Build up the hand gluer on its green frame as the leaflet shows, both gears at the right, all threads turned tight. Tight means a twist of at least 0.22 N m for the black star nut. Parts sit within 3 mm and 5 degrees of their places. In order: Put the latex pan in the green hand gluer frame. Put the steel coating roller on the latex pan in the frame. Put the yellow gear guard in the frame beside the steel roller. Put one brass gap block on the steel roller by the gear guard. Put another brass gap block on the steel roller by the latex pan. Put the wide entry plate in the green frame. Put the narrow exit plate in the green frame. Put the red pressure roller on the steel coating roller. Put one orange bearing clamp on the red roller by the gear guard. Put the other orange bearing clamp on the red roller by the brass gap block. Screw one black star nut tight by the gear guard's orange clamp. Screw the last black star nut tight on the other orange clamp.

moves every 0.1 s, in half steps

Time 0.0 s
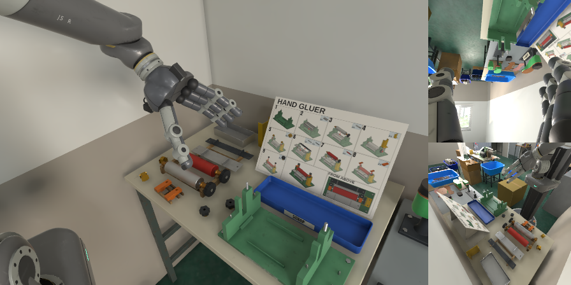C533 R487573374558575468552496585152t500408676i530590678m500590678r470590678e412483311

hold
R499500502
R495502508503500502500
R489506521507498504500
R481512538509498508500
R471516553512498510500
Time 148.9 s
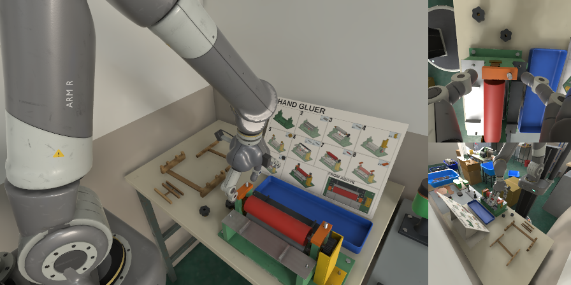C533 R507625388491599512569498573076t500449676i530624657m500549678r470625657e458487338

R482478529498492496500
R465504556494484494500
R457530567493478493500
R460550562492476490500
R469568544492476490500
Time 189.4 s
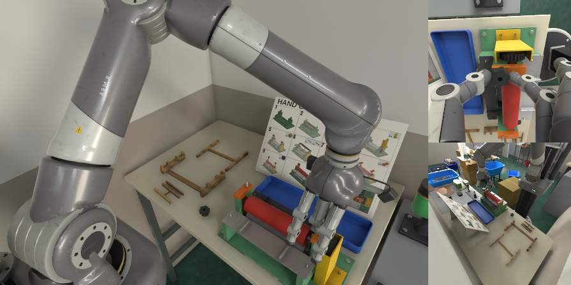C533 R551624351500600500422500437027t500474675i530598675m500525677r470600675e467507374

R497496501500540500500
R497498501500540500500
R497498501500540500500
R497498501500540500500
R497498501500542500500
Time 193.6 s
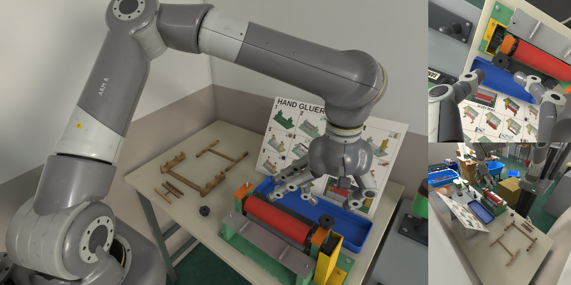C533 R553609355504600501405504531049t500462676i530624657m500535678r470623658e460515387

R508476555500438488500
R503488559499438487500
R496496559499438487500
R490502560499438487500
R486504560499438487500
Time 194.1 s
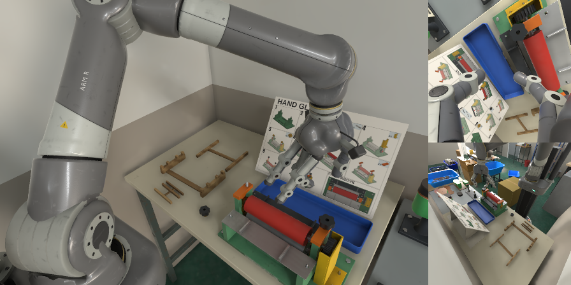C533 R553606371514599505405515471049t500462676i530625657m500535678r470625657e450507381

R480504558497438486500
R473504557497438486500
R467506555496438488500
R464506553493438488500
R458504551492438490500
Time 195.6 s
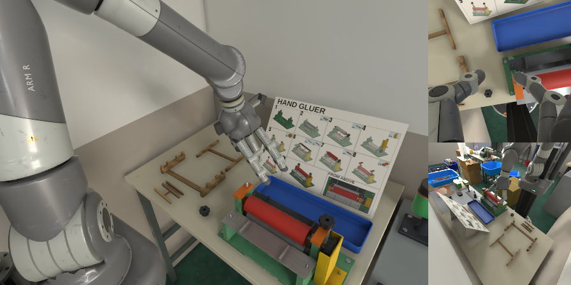C533 R508610406516597517556505418049t500462676i530624657m500535678r470625657e431486348

R413508502488438500500
R415514496487438499500
R417522492487438499500
R424530489488438500500
R432538488487438501500
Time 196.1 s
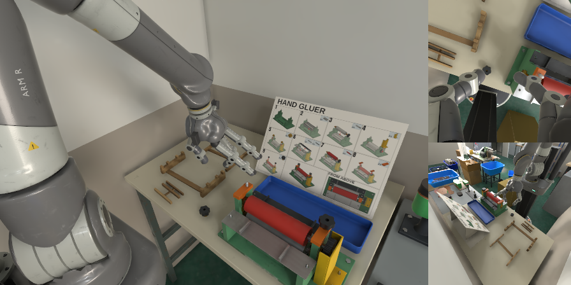C533 R485616404509599513593496464049t500462676i530624657m500535678r470625657e432483336

R445546486487438501500
R459554486488438500500
R473560487489438502500
R483564489489438502500
R489566491491438504500
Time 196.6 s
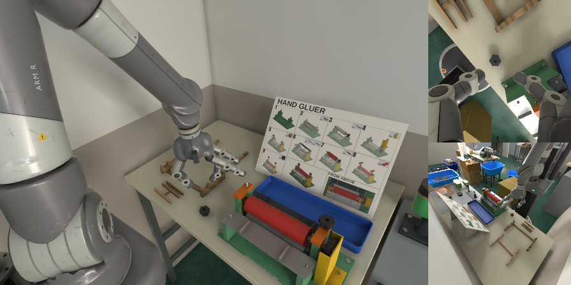C533 R474631401503600505597496524049t500462676i530625657m500535678r470625657e430487350

R494566491492440502500
R497558493494450501500
R499546494496462502500
R499532497499472502500
R499524497500480500500
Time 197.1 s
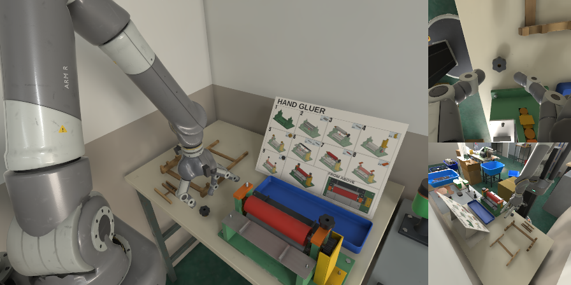C533 R473646399500600500577500563049t500462676i530625657m500535678r470625657e435492364

R499512497500490500500
hold
hold
R500508500
R500518500
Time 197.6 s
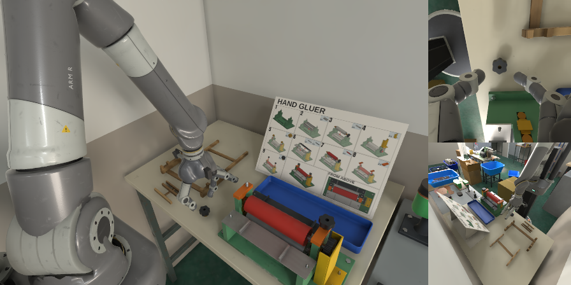C533 R473648399500600500574500567049t500462676i530625657m500535678r470625657e436493365

R501530498
R501540498
R501540498502500501500
R503534499
R501526498
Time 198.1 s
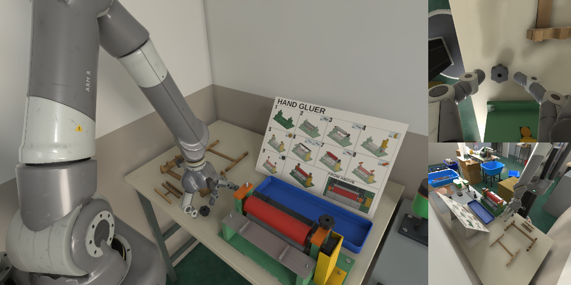C533 R473658399500600500574500567049t500462676i530625657m500535678r470625657e442498373

R500518500
R500508500
R500502500
hold
hold
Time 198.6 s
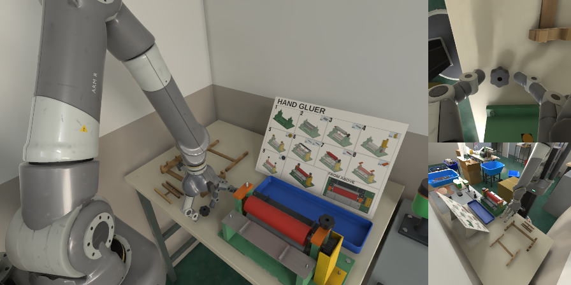C533 R473660399500600500574500567049t500462676i530625657m500535678r470625657e444500374

Rt500505500m500495500
hold
Rt500505500m500495500
Rt500505500m500495500
Rt500505500m500495500
Rt500505500m500495500
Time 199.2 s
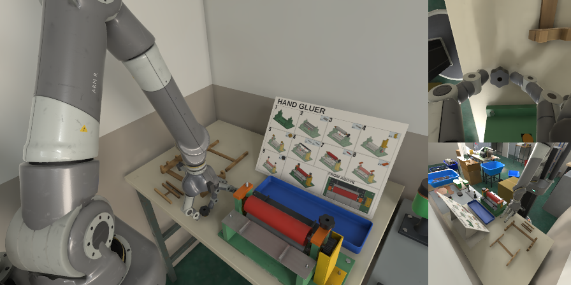C533 R473660399500600501574500567037t500468676i530625657m500529678r470625657e444500374

Rt500505500m500495500
Rt500501500m500499500
Rt500510497i500497503m500484495r500496503
Rt500519492i500494505m500470487r500493506
Rt500526489i500493506m500461481r500493506
Ri500492506r500492506
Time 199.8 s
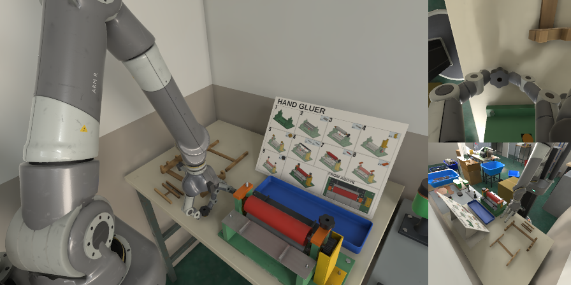C533 R473660399500600501574500567028t500473675i530620661m500525678r470619662e444500374

R500494500t500526490i500492506m500461481r500492506
R500486500t500525490i500492506r500492506
R501472498500494500500i500492505r500492505
R501458498500480500500i500492505r500492505
R503448499501462498500i500492505r500492505
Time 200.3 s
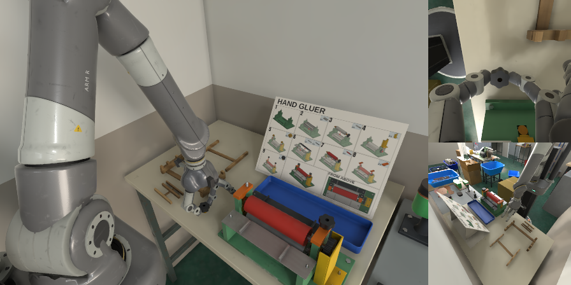C533 R474654399500600501570499572027t500474675i530608669m500525678r470607670e441496369

R506440499502448497500i500492505r500492505
R511438498502442497500i500492504r500493504
R517440496502438497500
R521446497500436496500i500495502
R524450496500436496500i500496502r500498500
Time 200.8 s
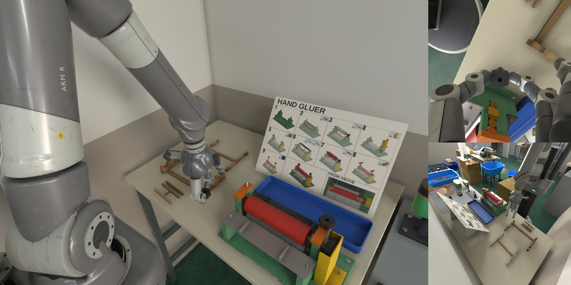C533 R476639398502600504527496596027t500474675i530598675m500525678r470599675e440488352

R527452496500438496500
R530454493498438496500r500498501
R535458494498438496500
R538462493498438496500
R540464493495438497500
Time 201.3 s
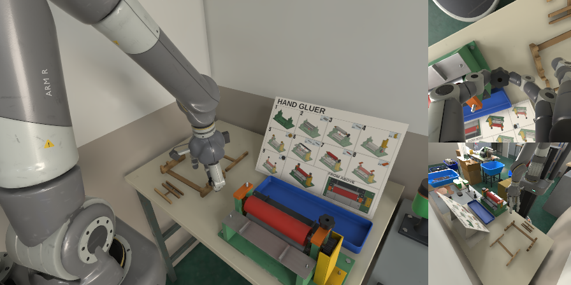C533 R486626396503600505461496592027t500474675i530594676m500525678r470596676e441485340

R543468492495438497500
R548470492496438500500
R549470491496436500500
R551474490494436498500
R554476489493438500500
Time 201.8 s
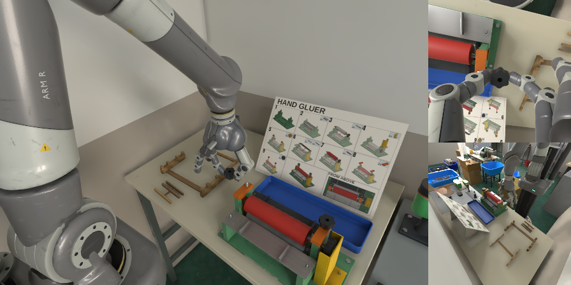C533 R499617394502600503415500553027t500474675i530594676m500525678r470596676e443485339

R551484490494444501500e516506520
R547498490497454501500
R533508493499466502500
R517514496499478502500
R506512499498488499500
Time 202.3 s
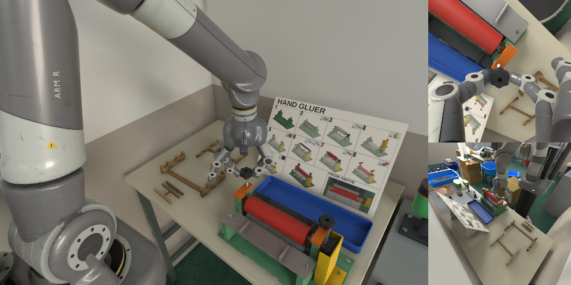C533 R509617392499600500401499516027t500474675i530594676m500525678r470596676e448486344

hold
R498500499
hold
hold
R500502500
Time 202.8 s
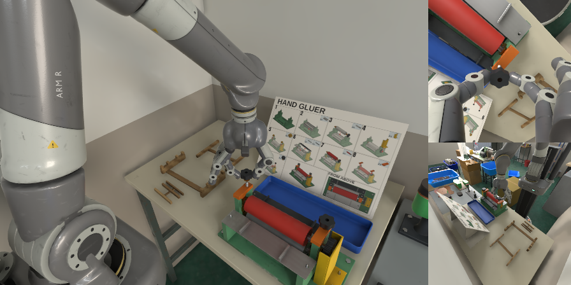C533 R509618391500600500401500514027t500474675i530594676m500525678r470596676e448487344

R501506498
R501510498
R501512498
R501512498
R501510498
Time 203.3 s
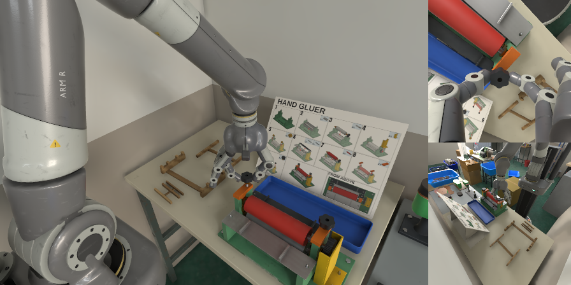C533 R509621391500600500401500514027t500474675i530594676m500525678r470596676e449487345

R500510500
R500510500
R500510500
hold
hold
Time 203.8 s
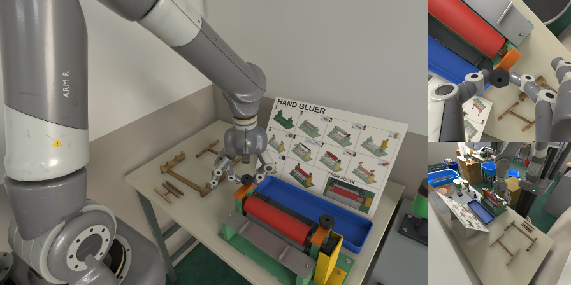C533 R509622391500600500401500514027t500474675i530594676m500524677r470596676e450488347

hold
R500502500500508500500t500524491m500462482r500499500
R500502500500522500500t500523491m500464483
R500502500500542500500t500522492m500465484
R500502500500562500500t500521492m500466485
R500502500500580500500t500521493m500467486
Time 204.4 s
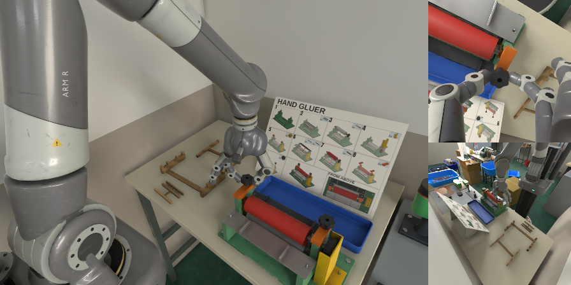C533 R509622391499600500407499537027t500473675i530594676m500525677r470595676e450488347

R500502500500594500500t500520493
R502502501498602499500m500468486
R503502499498606499500e484504518
R503502499500608500500
R503502499500608500500
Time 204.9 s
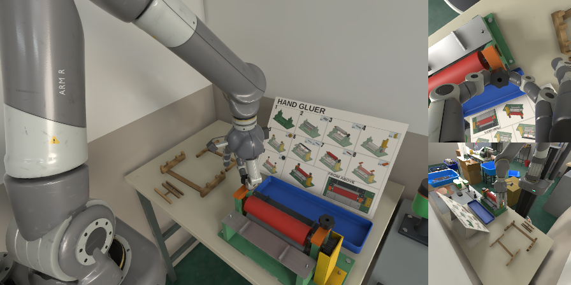C533 R509622391500600500484500599028t500473675i530594676m500525677r470595676e447488351

R504500498500606500500
R502500497498606499500
R502502497498606499500e482506524
R502502497500606500500
R502500497500606500500
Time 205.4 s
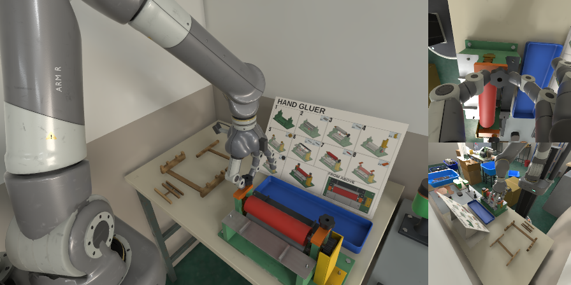C533 R509623392500600500568500574028t500473675i530594676m500525677r470595676e443489355

R502500497500606500500
R500502496500606500500e477512533
R500502496499606502500
R500502496499606502500
R500500496500606500500
